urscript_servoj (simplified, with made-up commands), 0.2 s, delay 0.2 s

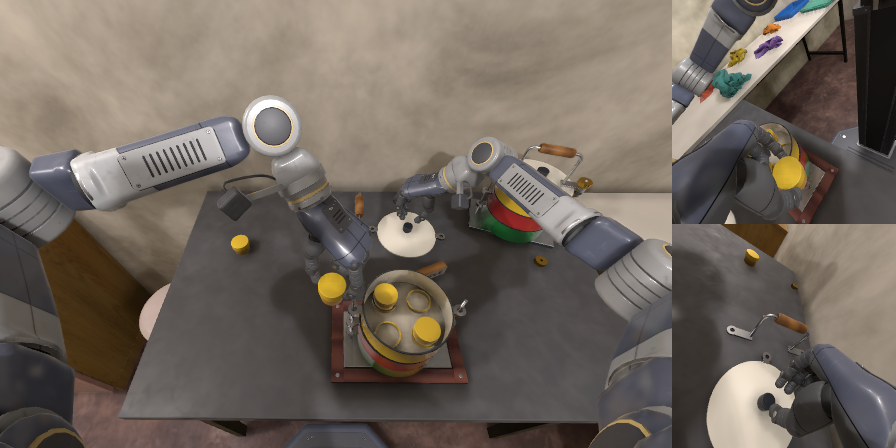R joints 38 71 -83 54 101 -61 -57, 612 -185 848, 0 1 -100, 44 90 0, 20, tips 15 29 124, 21 64 126, 4 64 125, -12 65 122, -27 66 109. L joints 27 90 -83 95 124 -80 -48, 333 5 1010, -15 9 -98, 49 87 1, 23, tips 16 -20 124, 15 -71 125, 7 -45 63, -10 -43 56, -22 -42 51. Torso joints 560. Base. Head 0 50. Camera 112 0 1417, 64 0 -77, 0 -100 0
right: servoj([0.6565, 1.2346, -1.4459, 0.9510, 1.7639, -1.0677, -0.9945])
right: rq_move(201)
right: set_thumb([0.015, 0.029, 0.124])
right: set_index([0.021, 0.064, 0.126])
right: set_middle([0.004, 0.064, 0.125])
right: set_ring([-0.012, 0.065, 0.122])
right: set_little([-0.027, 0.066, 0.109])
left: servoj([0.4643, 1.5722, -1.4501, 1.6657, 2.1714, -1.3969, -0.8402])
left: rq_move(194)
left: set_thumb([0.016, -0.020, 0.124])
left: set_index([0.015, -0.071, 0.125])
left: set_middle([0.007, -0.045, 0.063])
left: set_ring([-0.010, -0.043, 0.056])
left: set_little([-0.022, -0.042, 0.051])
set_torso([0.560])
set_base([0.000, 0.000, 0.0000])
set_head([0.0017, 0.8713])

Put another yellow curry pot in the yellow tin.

right: servoj([0.6550, 1.2280, -1.4477, 0.9468, 1.7626, -1.0628, -1.0001])
right: set_index([0.021, 0.065, 0.125])
right: set_little([-0.028, 0.066, 0.109])
left: servoj([0.1185, 1.5289, -1.4943, 1.4857, 2.1422, -1.4097, -0.9431])
left: rq_move(234)
left: set_thumb([0.017, -0.035, 0.121])
left: set_index([0.017, -0.057, 0.122])
left: set_middle([0.007, -0.044, 0.063])
left: set_little([-0.021, -0.041, 0.052])
set_torso([0.563])
set_base([0.000, 0.000, 0.0002])
set_head([0.0006, 0.8710])
